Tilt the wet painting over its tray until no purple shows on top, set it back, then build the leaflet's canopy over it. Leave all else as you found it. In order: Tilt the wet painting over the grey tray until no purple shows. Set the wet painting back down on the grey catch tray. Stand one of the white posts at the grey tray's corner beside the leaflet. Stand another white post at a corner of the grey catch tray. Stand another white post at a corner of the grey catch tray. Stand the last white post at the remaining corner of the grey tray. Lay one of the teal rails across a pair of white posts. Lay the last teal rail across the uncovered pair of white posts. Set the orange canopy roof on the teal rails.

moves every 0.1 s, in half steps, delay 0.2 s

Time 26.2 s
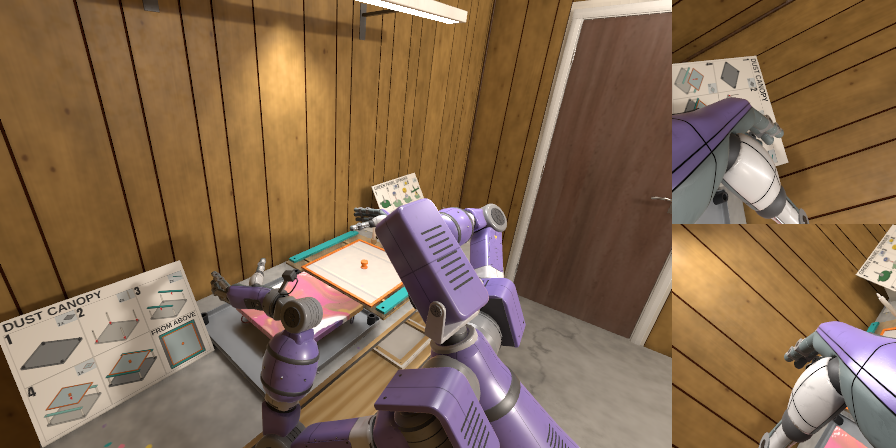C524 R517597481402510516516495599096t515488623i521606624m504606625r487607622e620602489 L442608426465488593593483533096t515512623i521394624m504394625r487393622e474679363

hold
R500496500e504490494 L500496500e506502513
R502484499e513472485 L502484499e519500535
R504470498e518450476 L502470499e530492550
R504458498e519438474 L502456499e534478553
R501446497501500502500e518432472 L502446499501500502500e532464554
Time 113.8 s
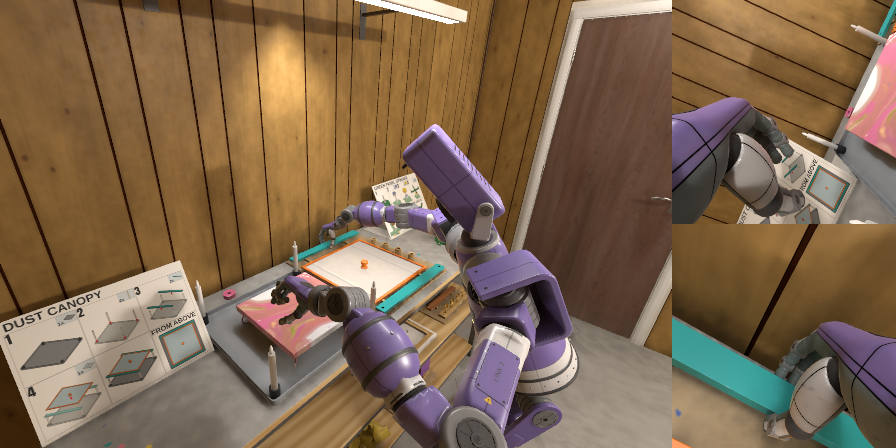C524 R492688618488599497429494570037t515521624i524573625m506573625r490541565e574625559 L468627412434574511534543416038t515480625i524427626m507427625r490460566e548624328

R500490500t502522494i499488497m500487496r500500497
R500478500
R502464499t502523494r500500497
R503450496i499489498r500500497
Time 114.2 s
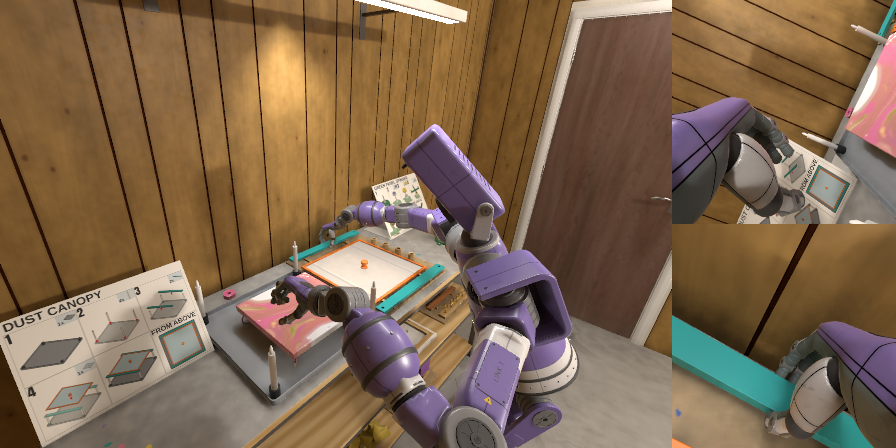C524 R492687618488599497429493570034t515522624i524572625m506572625r490541561e574624560 L468627412434574511534543416038t515480625i524427626m507427625r490460566e548624328

R504436494
R502428490m499489497r500501497
R504424489
R506424489
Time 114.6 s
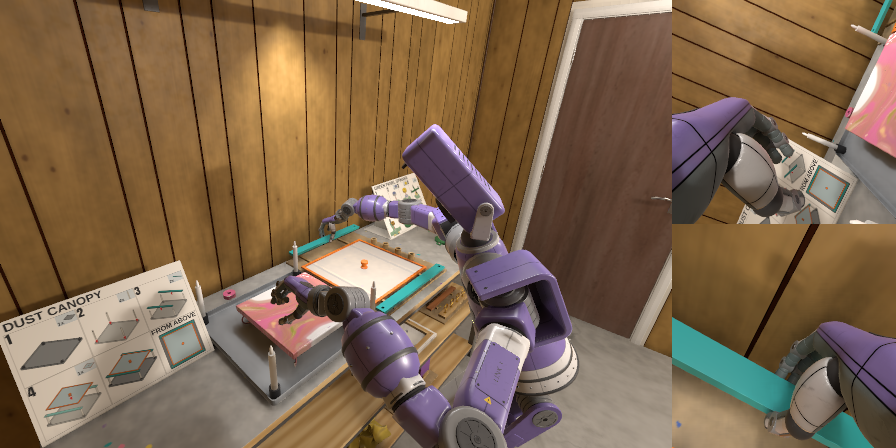C524 R493675617488599497429493570034t515522624i524572625m507572625r490541558e579619562 L468627412434574511534543416038t515480625i524427626m507427625r490460566e548624328

R505436491r500501499
R503452492e509478505
R500474496
hold
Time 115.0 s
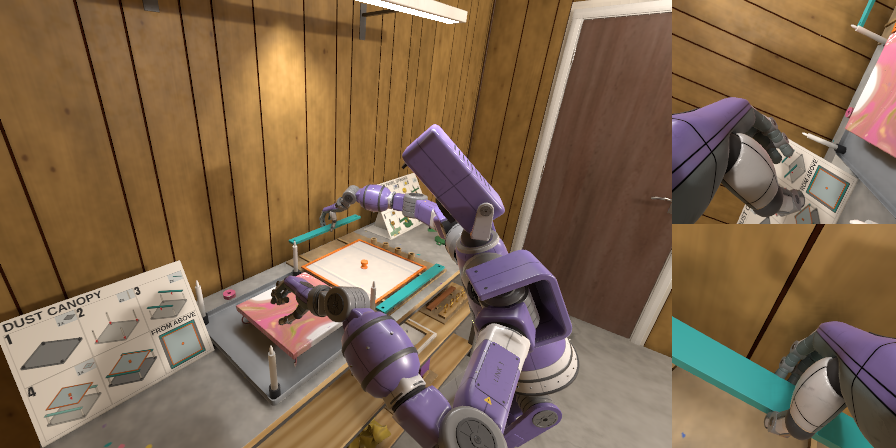C524 R493662615488599497429493570034t515522624i524572625m506572625r490542556e582615563 L468627412434574511534543416038t515480625i524427626m507427625r490460566e548624328

R500500500
hold
R499496498
R494482487
R486464476
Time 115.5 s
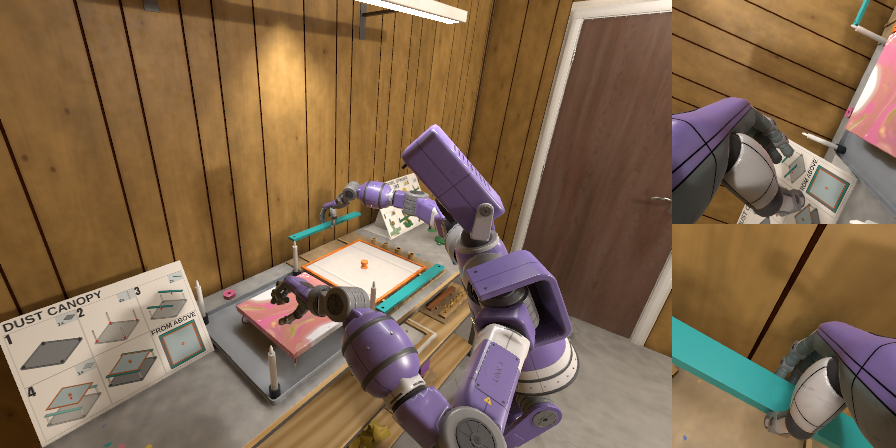C524 R493659614488599497429494570034t515522624i524572625m506572625r490542556e583613564 L468627412434574511534543416038t515480625i524427626m507427625r490460566e548624328

R478446464
R471436452
R462436438
R453442429
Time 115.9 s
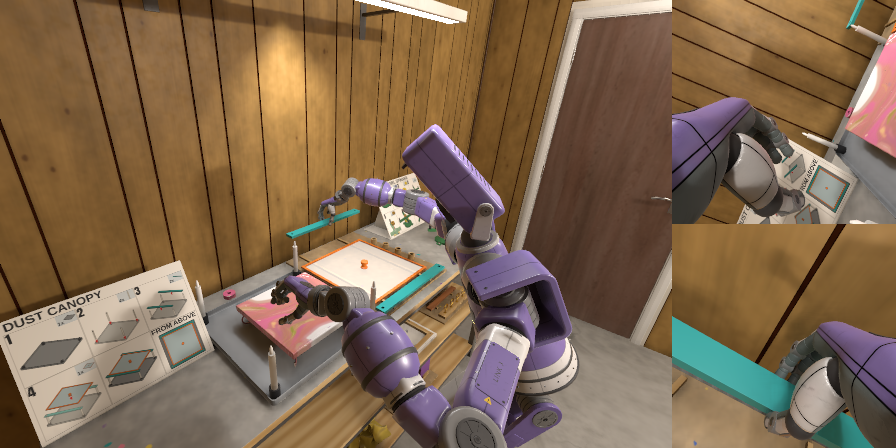C524 R491652610488599497429493570034t515522624i524572625m506572625r490542556e582612564 L468627412434574511534543416038t515480625i524427626m507427625r490460566e548624328

R447458421
R442474415499500498500
R439488414
R436496411
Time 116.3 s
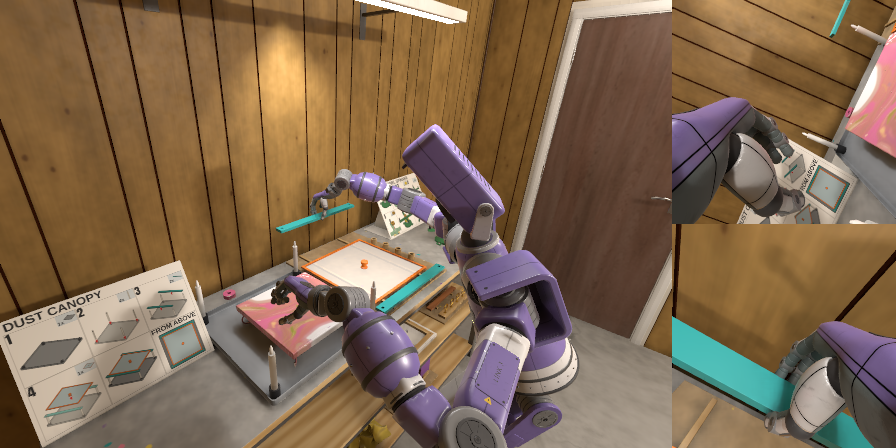C524 R482640595488599497429493570034t515522624i524572625m506572625r490542556e577611562 L468627412434574511534543416038t515480625i524427626m507427625r490460566e548624328

R432500406500498500500e442498474
R434502407
R433500405
R435502409
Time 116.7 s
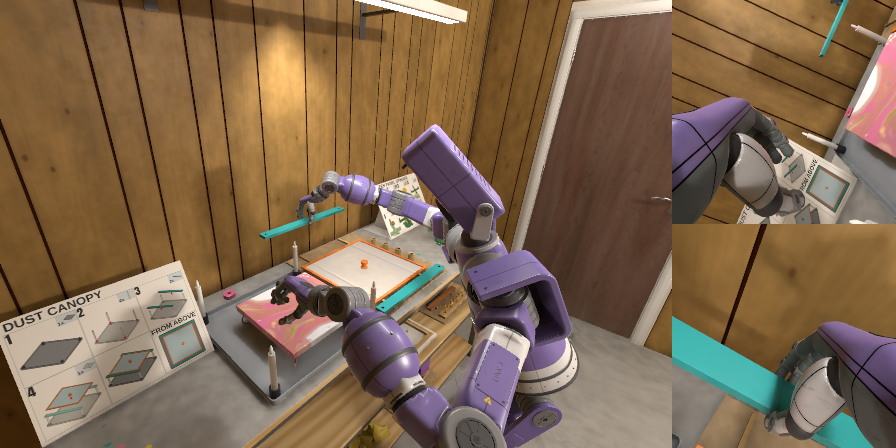C524 R469639577489599497429494570034t515522624i524572625m506572625r490542556e565611558 L468627412434574511534543416038t515480625i524427626m507427625r490460566e548624328

R433500405
R434500407
R435500409
R434502407e434488434
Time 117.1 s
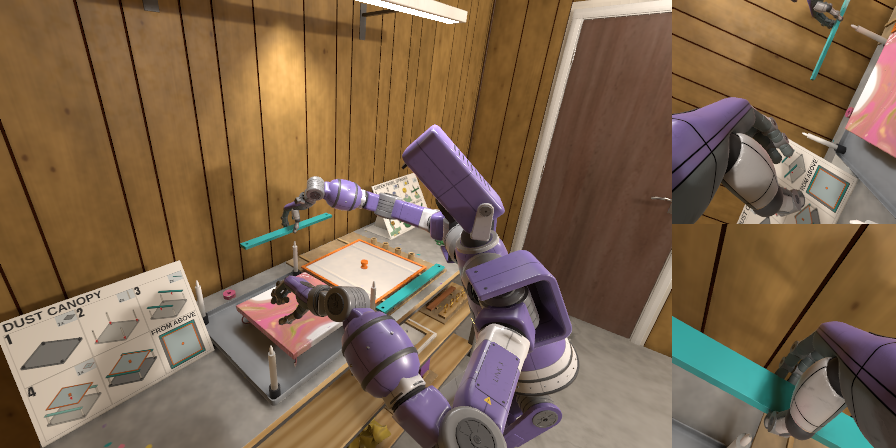C524 R455640557489599497429494570034t515522624i524572625m506572625r490542556e551612549 L468627412434574511534543416038t515480625i524427626m507427625r490460566e548624328

R435502409
R435500409
R439504414
R444508423
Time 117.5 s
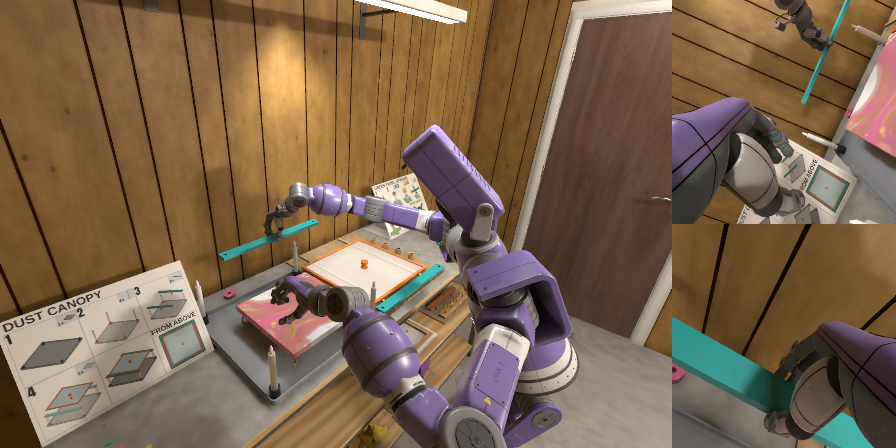C524 R441640537489599497429494570034t515522624i524572625m506572625r490542556e537610535 L468627412434574511534543416038t515480625i524427626m507427625r490460566e548624328

R452514436
R462518452t501523493r500501500
R473518471
R483516482
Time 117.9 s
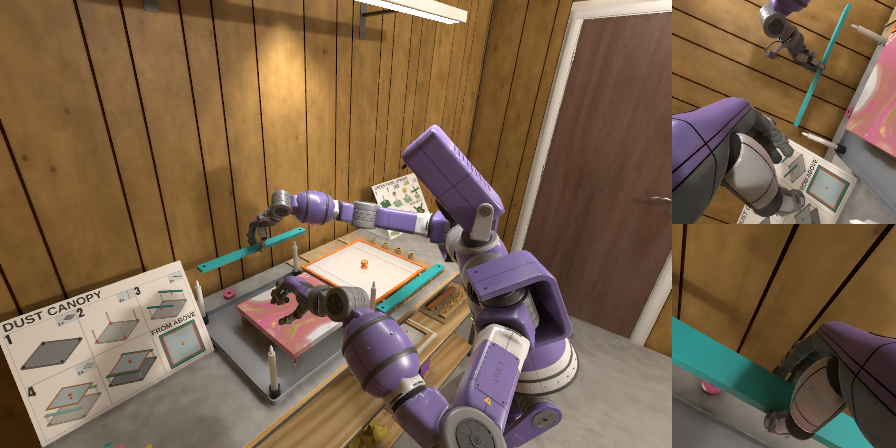C524 R429642521489599497429495570034t515522624i524572625m506572625r490542556e526608516 L468627412434574511534543416038t515480625i524427626m507427625r490460566e548624328

R492508493
hold
hold
hold
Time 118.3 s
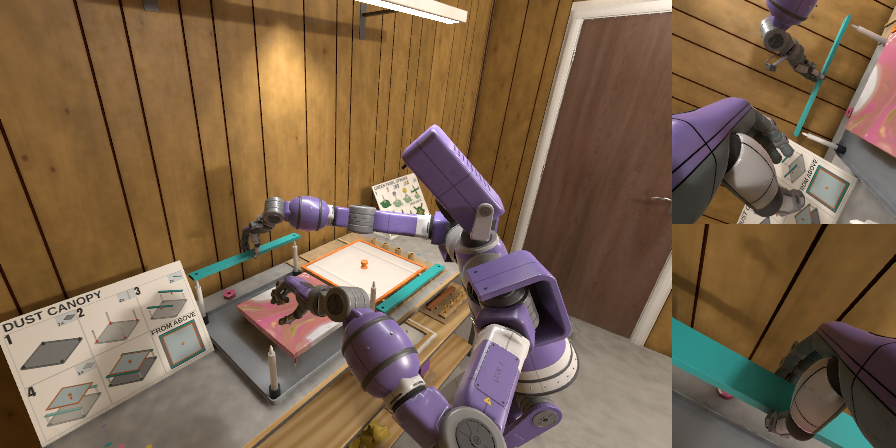C524 R425645516489599497429494570034t515522624i524572625m506572625r490543556e523607507 L468627412434574511534543416038t515480625i524427626m507427625r490460566e548624328

R500500500
R500502500
R500504500
R500504500500502500500
R498506501
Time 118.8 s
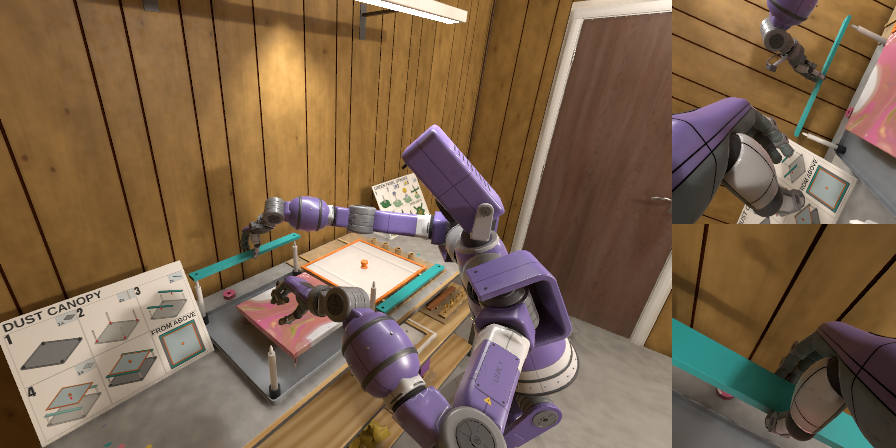C524 R425645516489599497429494570034t515522624i524572625m506572625r490543556e523608507 L468627412434574511534543416038t515480625i524427626m507427625r490460566e548624328

R499508498
R499512498
R500514500
R500518500
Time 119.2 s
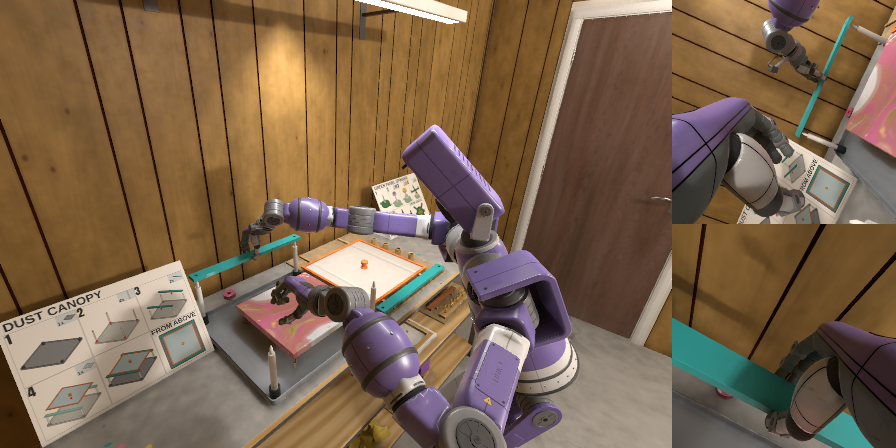C524 R425647516489599497429494570034t514522624i524572625m506572625r490543556e523609506 L468627412434574511534543416038t515480625i524427626m507427625r490460566e548624328

R500520500
R500520500
R500518500
R500516500t502522494i498488497m500488496
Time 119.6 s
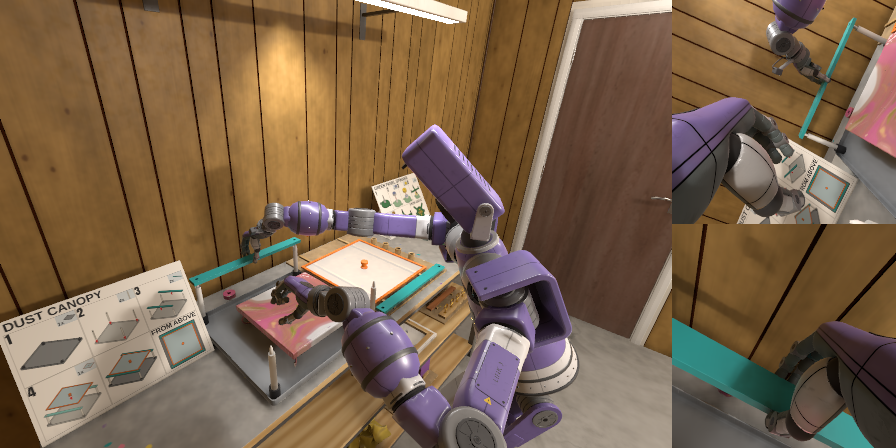C524 R425651516489599497429494570034t514522624i524572625m506572625r490543556e523611506 L468627412434574511534543416038t515480625i524427626m507427625r490460566e548624328

R500514500
hold
hold
hold
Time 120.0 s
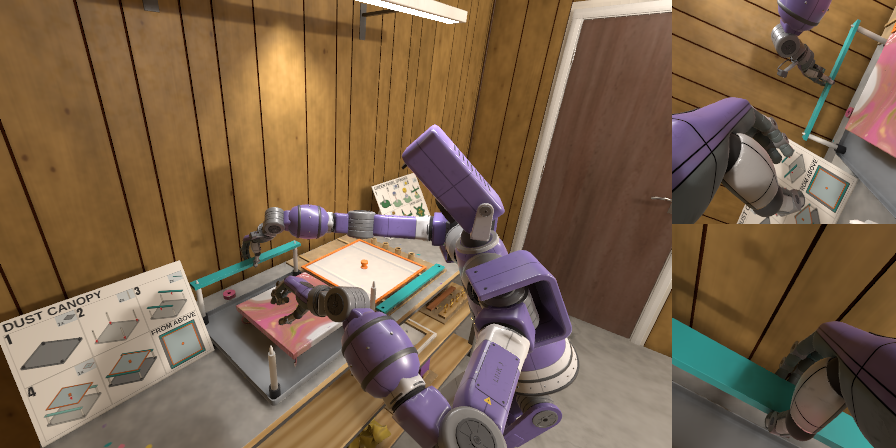C524 R425654516489599497429494570034t515522624i523572625m506572625r490543556e523612506 L468627412434574511534543416038t515480625i524427626m507427625r490460566e548624328

Rt501512498i499494499m500494498
Rt500500499i500499500m500499500
Rt500499500i500501500m500501500
R500502500t500499500i500502500m500502500
Rt500499500i500503500m500503500
Rt500498500i500503500m500503500
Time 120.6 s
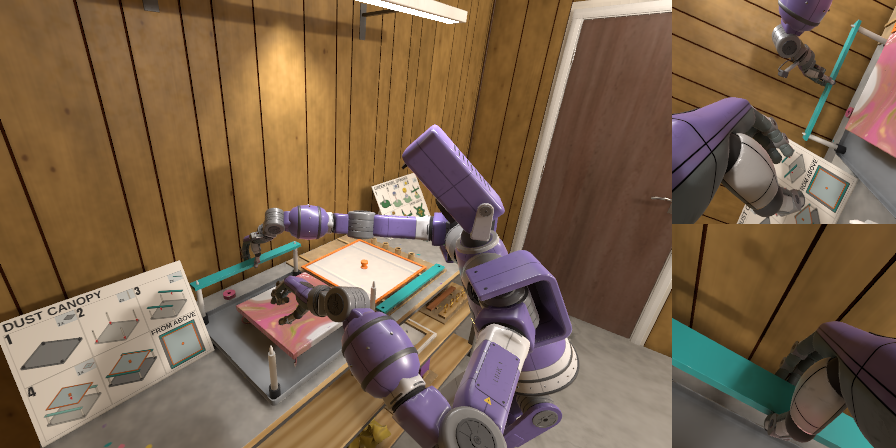C524 R425654516489599497429494570038t514520624i523573625m506573625r490543556e523612506 L468627412434574511534543416038t515480625i524427626m507427625r490460566e548624328

Rt500495500i500505500m500504500r500498504
Ri500503500r500499505
Rt501497500r500499505
Rr500499505
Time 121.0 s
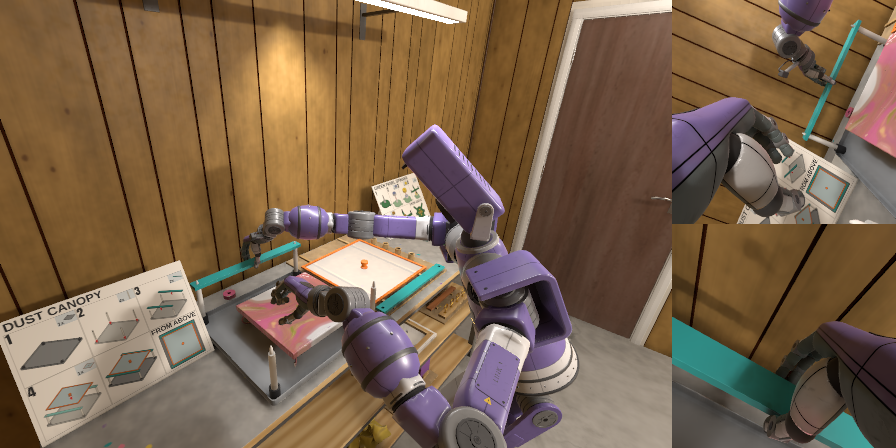C524 R425655516489599497429494570045t514517624i523577625m507577625r490542558e523612506 L468627412434574511534543416038t515480625i524427626m507427625r490460566e548624328

R502492499r500499505 L498500492
R502480499r500499504 L495500480497498499500
R505464497 L491500458496496500500
R513454494r500499501 L486498438494494501500
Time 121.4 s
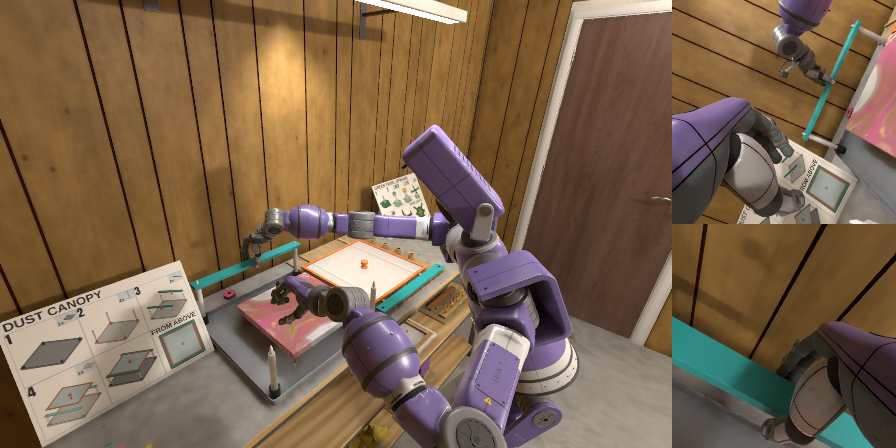C524 R425654516489599497429494570048t515515624i523578625m507578625r490541563e524612506 L468627411434574511534543416038t515480625i524427626m507427625r490460566e549624328

R522450494502498504500e517486550 L482500420493492499500
R531456494503494507500 L480500410490490498500
R539466499508486512500 L478500402490490498500
R546480503510480517500 L477500400491490500500
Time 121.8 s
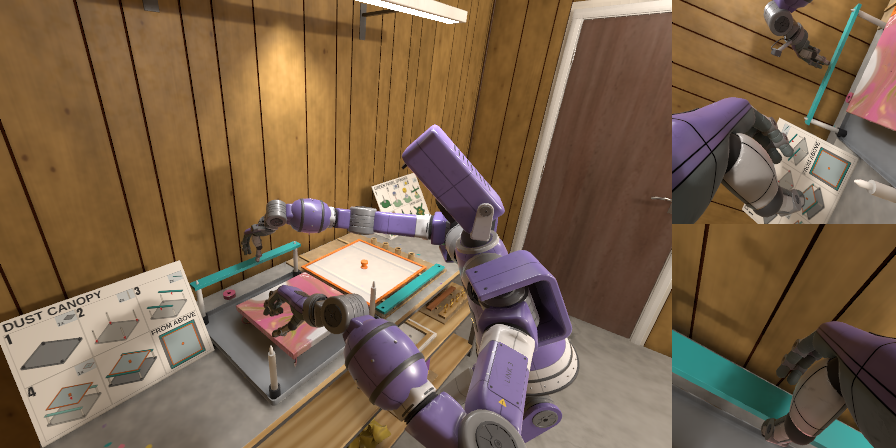C524 R428644515487599498429492570048t515515624i523578625m507578625r490540566e527609516 L465627396434575504539539416038t515480625i524427626m507427625r490460566e556619322

R547484506512476521500 L478500402491490500500
R550486507513474523500 L477500400488490499500
R550486507513474523500 L477500400490490498500
R549488506511474524500 L478500402490488498500
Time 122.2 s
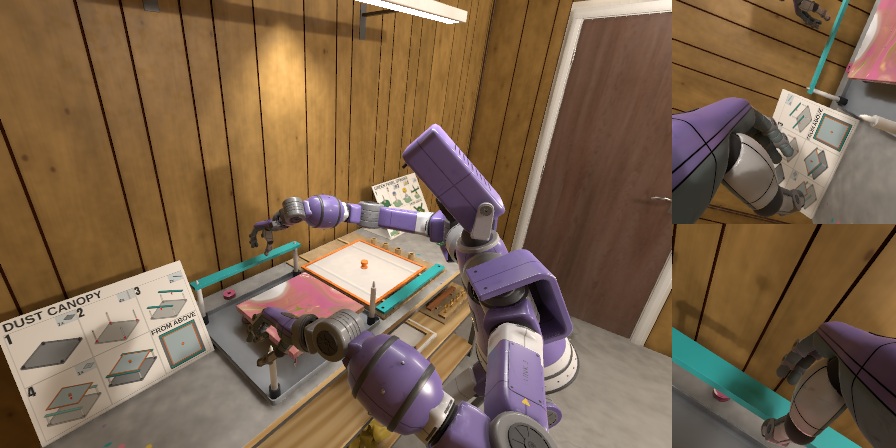C524 R437639516473596503421476557048t515515624i523578625m507578625r490540566e538614535 L461627375435576495545533417038t515480625i524427626m507427625r490460566e563616319

R547488506511472524500e568506565 L477500400490488498500
R548488508513472523500 L478500402489490501500
R548486508513474523500 L478500402489490501500
R547488506513474523500 L478498402490490498500
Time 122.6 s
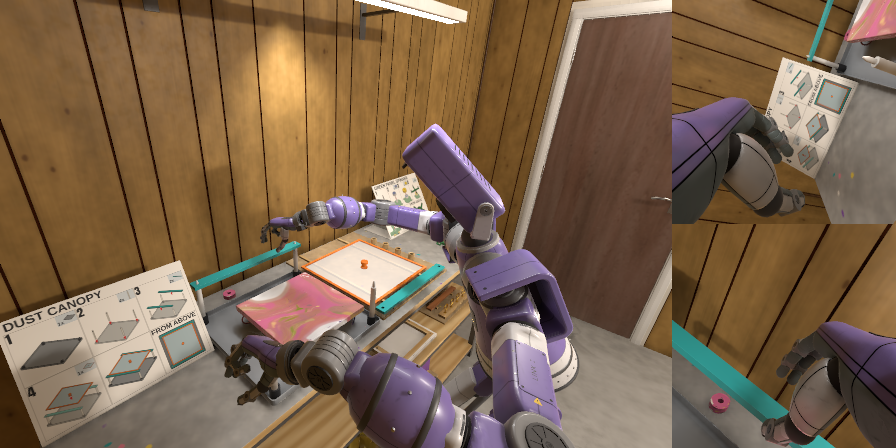C524 R447636517456590505418457538048t515515624i523578625m507578625r490540566e552616549 L456627354437576484551526418038t515480625i524427626m507427625r490460566e565614318

R543490506512476521500 L478500411490490498500e495494503
R536492505510480517500 L482500429493492499500
R524494504505486511500 L488500451494494501500
R510498502502494504500 L495502480
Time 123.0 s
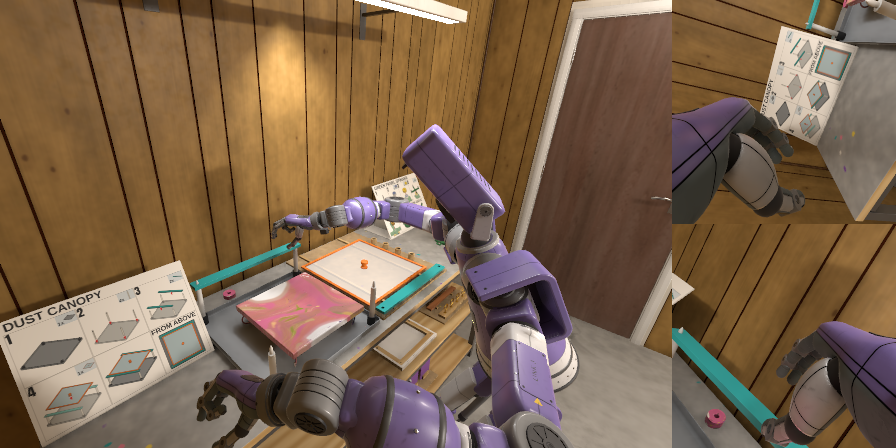C524 R456633519441581504421442519048t515515624i523578625m507578625r490540566e566617557 L452627334438575475557520420038t515480625i524427626m507427625r490460566e564614318

hold
L500500500
hold
B499501497
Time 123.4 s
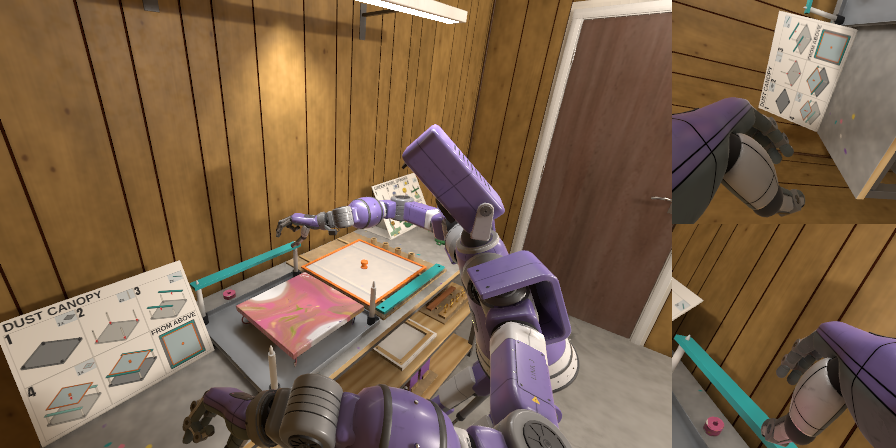C524 R458632519439579503422439515048t515515624i523578625m507578625r490540566e568617558 L451627329439574473558519421038t515480625i524427626m507427625r490460566e563614318

B495504487
B489508473
B483512459
B479516447
B476520437
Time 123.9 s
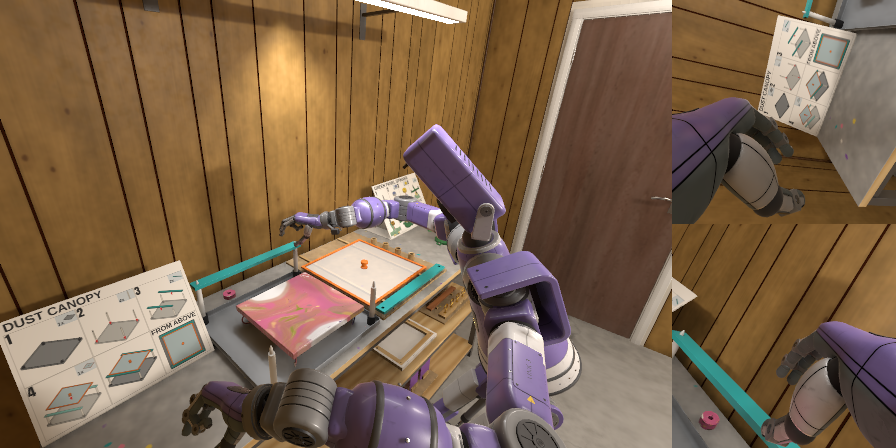C524 R464633525439579506423439519048t515515624i523578625m507578625r490540566e580617558 L448627336437574476554519418038t515480625i524427626m507427625r490460566e559614319

B473523429
B471523425
B471524424
B472523426
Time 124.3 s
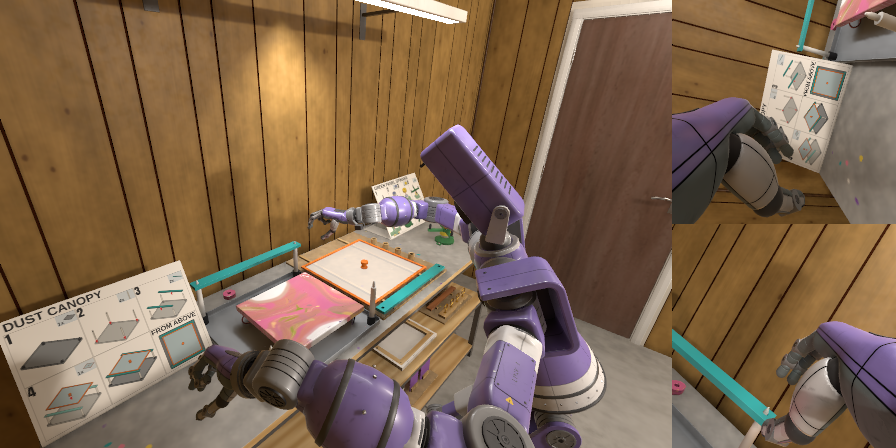C524 R489633539441579516427439531048t515515624i523578625m507578625r490540566e605617554 L442627355434574486540519410038t515480625i524427626m507427625r490460566e549614320

B474522431
R497502499 B476519437
B479516447
B483513458
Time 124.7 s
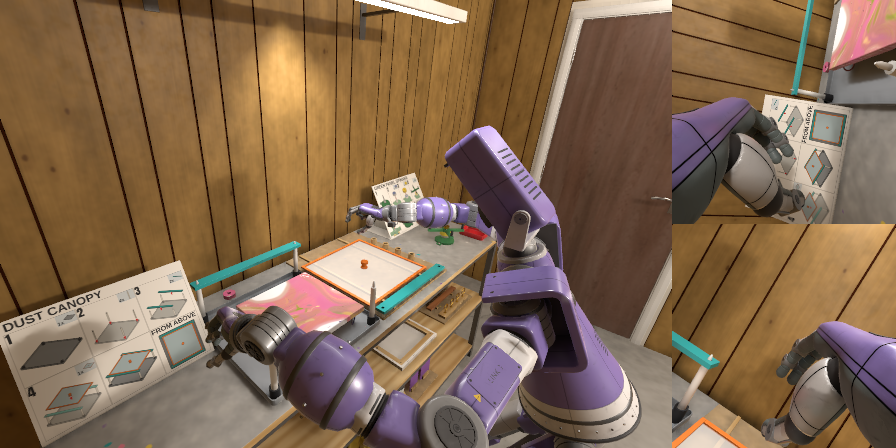C524 R525632552445579528436439546048t515515624i523578625m507578625r490540566e641617541 L439627382433574501519519404038t515480625i524427626m507427625r490460566e536614325

B489509471
B495504485
hold
hold
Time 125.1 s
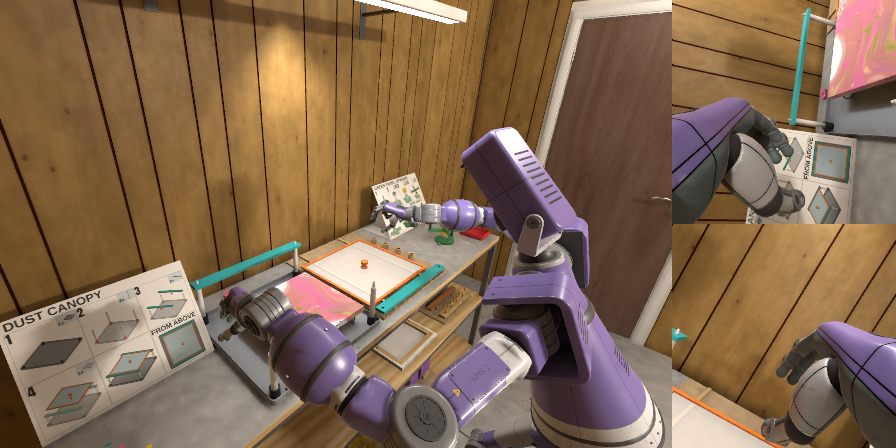C524 R548632555450579535443439554048t515515624i523578625m507578625r490540566e662617529 L440627399434574510506519402038t515480625i524427626m507427625r490460566e528614330

hold
hold
hold
hold
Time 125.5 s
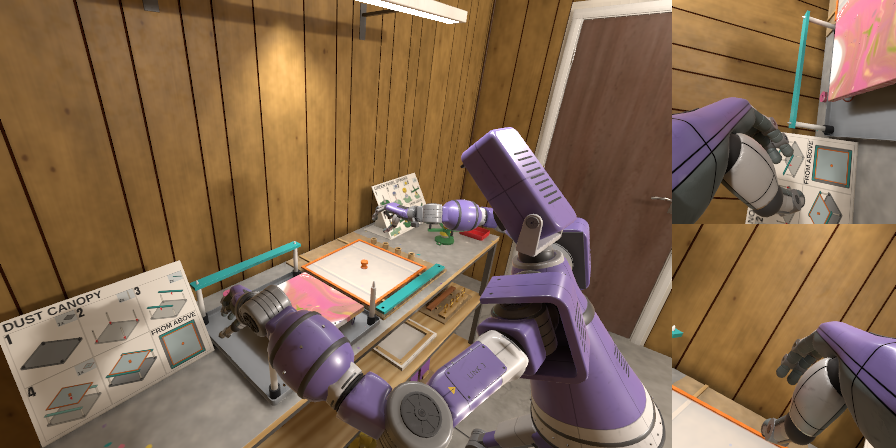C524 R548633556450579535442439555048t515515624i523578625m507578625r490540566e662617529 L440627400434574510506519402038t515480625i524427626m507427625r490460566e528614330

R514512491496500495500
R526524481489500490500
R539534470484500485500
R546540465483500482500
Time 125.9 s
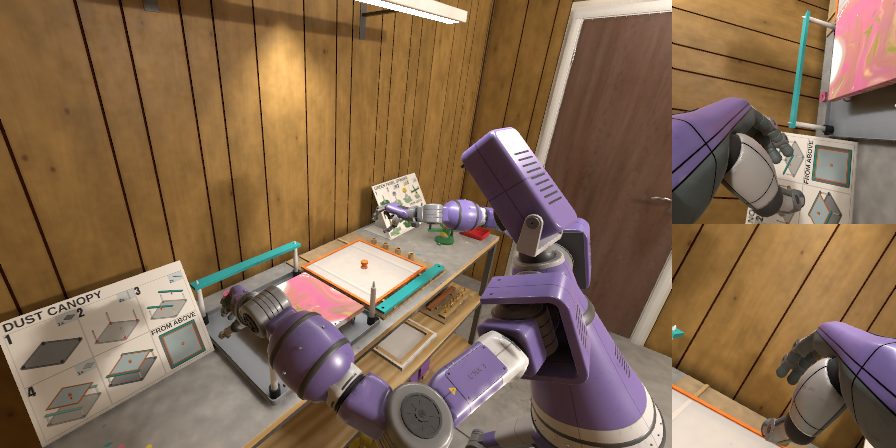C524 R549634554452581534441441556048t515515624i523578625m507578625r490540566e664616529 L440627400434574510506519402038t515480625i524427626m507427625r490460566e528614330

R552548460478500477500
R557550458476500476500
R560554454476500476500
R560554454476502476500
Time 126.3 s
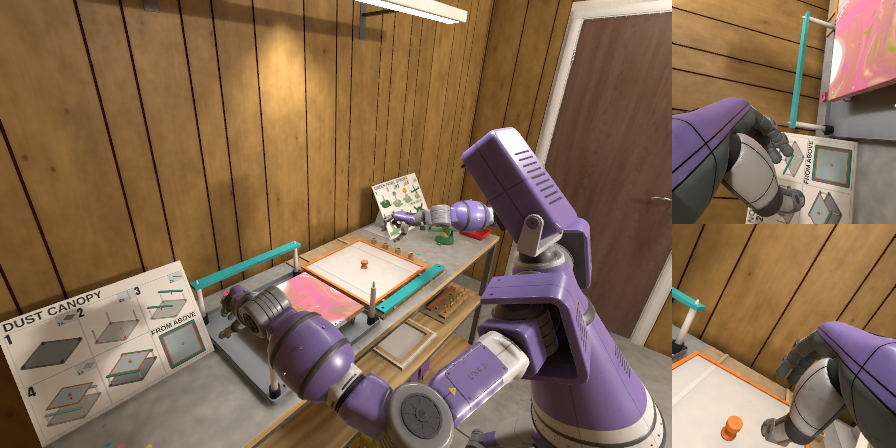C524 R560643546464591522434459563048t515515624i523578625m507578625r490540566e670615528 L440627400434574510506519402038t515480625i524427626m507427625r490460566e528614330

R555556457476502476500
R550558461479500479500
R544562466483500484500
R537562471488500488500
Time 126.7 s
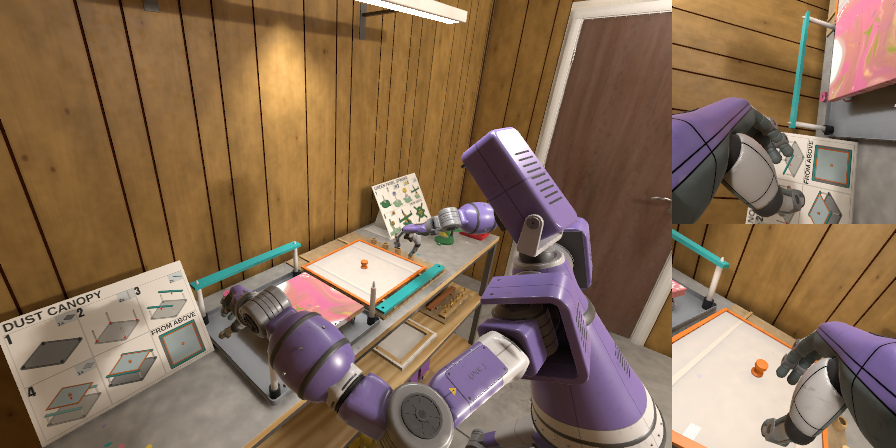C524 R573655536479598506430481569048t515515624i523578625m507578625r490540566e676614526 L440627400434574510506519402038t515480625i524427626m507427625r490460566e528614330

R526560479491500491500
R517556485
R509546491497500499500
R507536492
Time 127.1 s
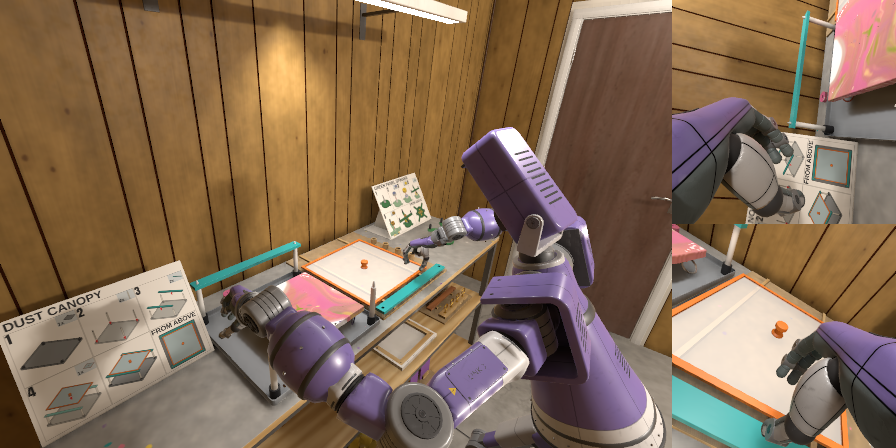C524 R580667531487599498429492570048t515515624i523578625m507578625r490540566e679615525 L440627400434574510506519402038t515480625i524427626m507427625r490460566e528614330

R505520496
R502508499
hold
hold
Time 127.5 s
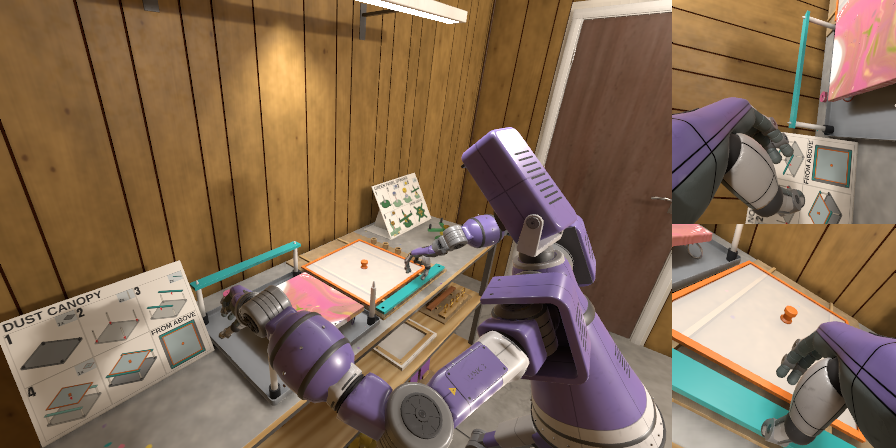C524 R582674529488599497429493570048t515515624i523578625m507578625r490540566e680617524 L440627400434574510506519402038t515480625i524427626m507427625r490460566e528614330

hold
hold
hold
R498498501
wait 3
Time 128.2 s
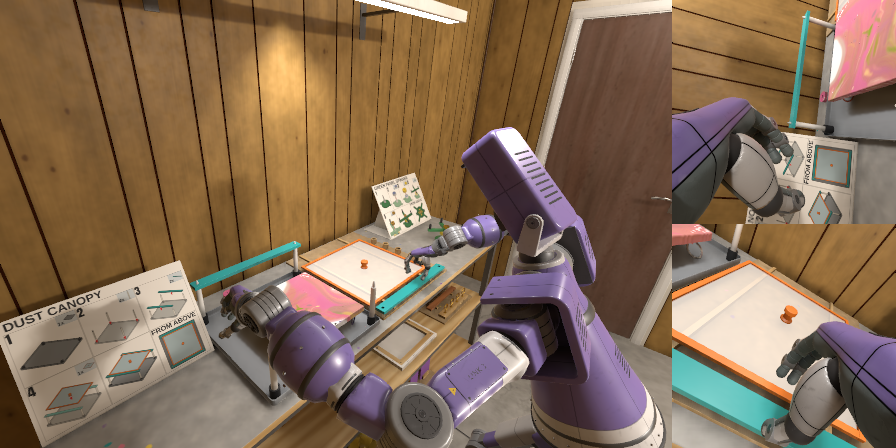C524 R581674530488599497429493570048t515515624i523578625m507578625r490540566e680617524 L440627400434574510506519402038t515480625i524427626m507427625r490460566e528614330

R501514497
R501530497e496502502
R501542497
R502542499502500499500
R502542499
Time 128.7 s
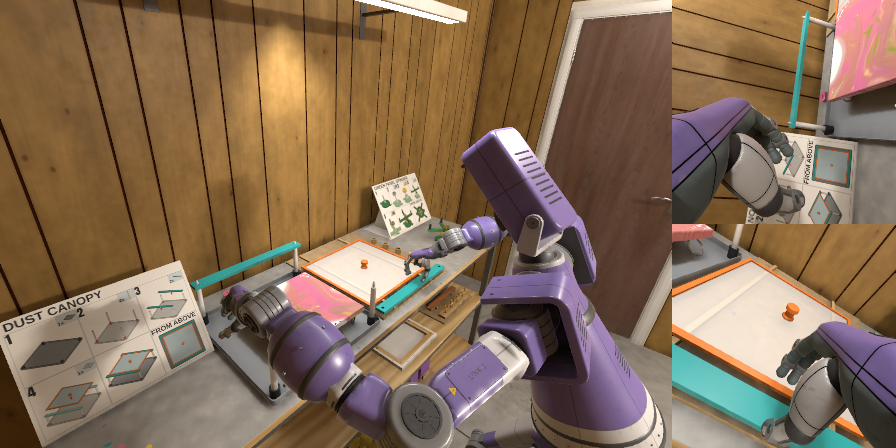C524 R581678529488599497429493570048t515515624i523578625m507578625r490540566e679617524 L440627400434574510506519402038t515480625i524427626m507427625r490460566e528614330

R500532500
R500524500
R500516500
hold
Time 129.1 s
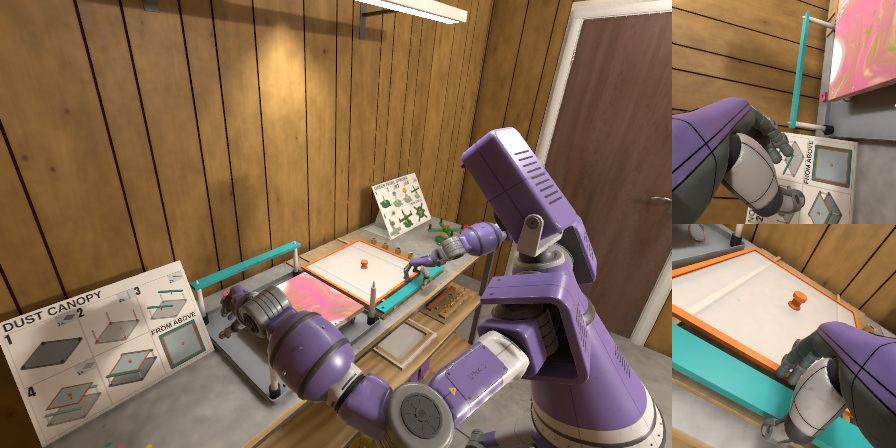C524 R582686529488599498429493570048t515515624i523578625m507578625r490540566e678620525 L440627400434574510506519402038t515480625i524427626m507427625r490460566e528614330

hold
R500502500m500501500
hold
hold
Rm500501500
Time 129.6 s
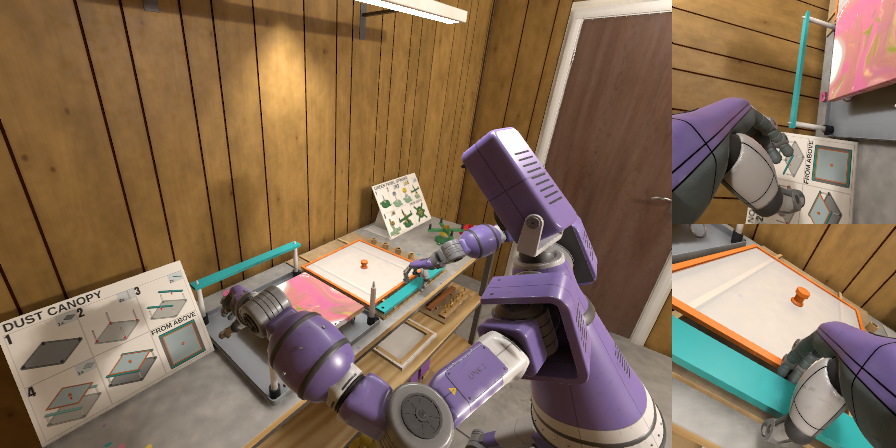C524 R582688529488599498429493570048t515515624i523578625m507578625r490540566e677621525 L440627400434574510506519402038t515480625i524427626m507427625r490460566e528614330

Rt500505500i500495500m500495500
hold
hold
Rt500504500i500495500m500495500
Rt500504500m500495500
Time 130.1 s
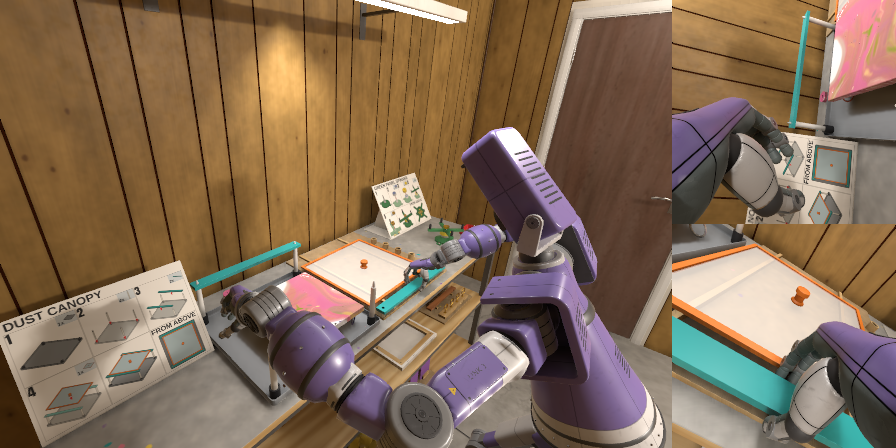C524 R582688529488599498429493570039t515519624i523574625m507573625r490540566e677621525 L440627400434574510506519402038t515480625i524427626m507427625r490460566e528614330

Rt500499500i500499500m499500500
Rt500508499i500498500m500497499r500500499
Rt501517496i499494498m500494497r500500497
Rt502524494i499490497m500490496
Ri499489497r500500497
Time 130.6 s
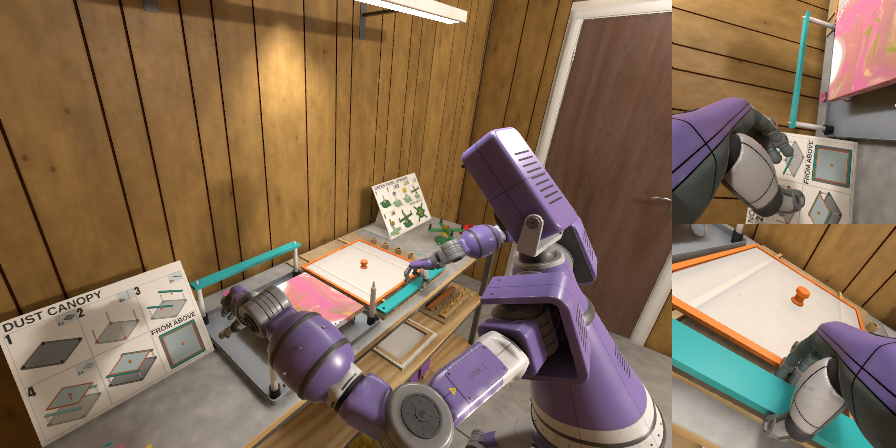C524 R582688529488599498429493570036t515521624i523572625m506572625r490540565e677621525 L440627400434574510506519402038t515480625i524427626m507427625r490460566e528614330

Ri499488498m499488497r500500497
hold
R500494500r500500497
R500486500t501522494r500501497
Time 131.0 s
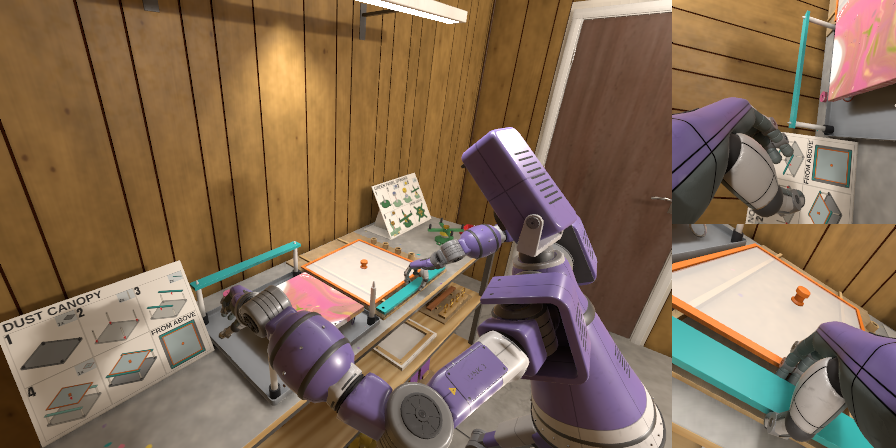C524 R582688529488599498429493570034t515521624i523571625m506571625r490540561e677621525 L440627400434574510506519402038t515480625i524427626m507427625r490460566e528614330

R500474500
R500462500
R500446500r500501498
R501436502
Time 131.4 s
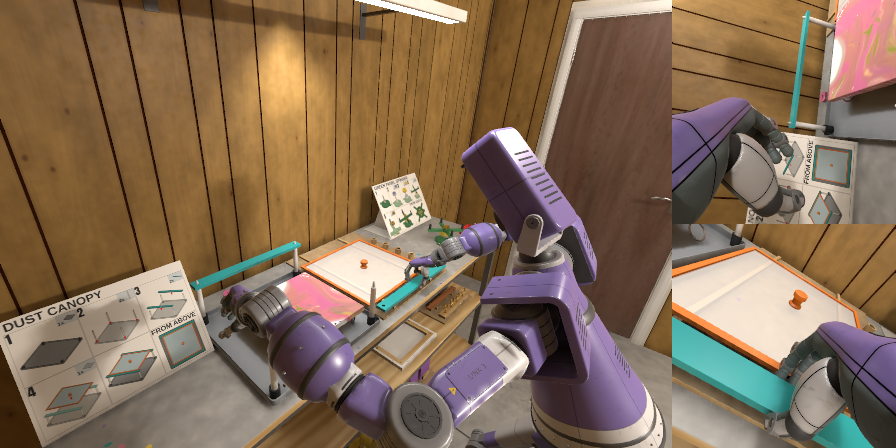C524 R582683529488599498429493570034t515521624i523571625m506571625r490541558e678619525 L440627400434574510506519402038t515480625i524427626m507427625r490460566e528614330

R501428502
R503426501r500501499
R503430501
R501442502
